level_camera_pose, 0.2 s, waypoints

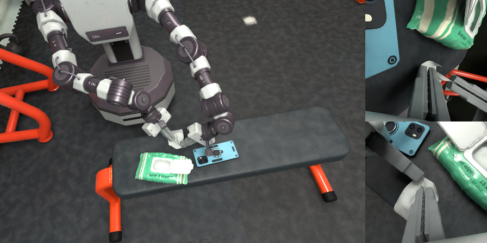R -96 872 456, 49 81 -31, -56 2 -83, 1. L -67 899 445, -76 65 -7, -65 -76 5, 2. Camera 1301, -6 85 53, 100 7 0
R476718364549581469444502417001 L483725361424565493435424505002

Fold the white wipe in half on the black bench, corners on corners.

R478722364549581469435510424000 L483725361424565493435424505001
